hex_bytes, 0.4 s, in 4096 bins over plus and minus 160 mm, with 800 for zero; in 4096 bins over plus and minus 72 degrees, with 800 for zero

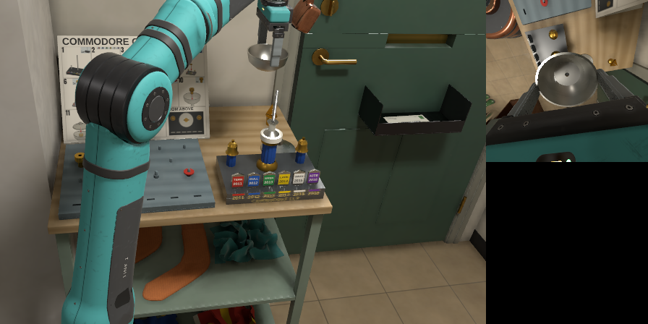R 101 469 1165, 0 100 0, -24 -1 97, 102. Camera 1590, 5 57 82, 100 -8 0

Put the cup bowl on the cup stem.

78962E91E8078077B42A3
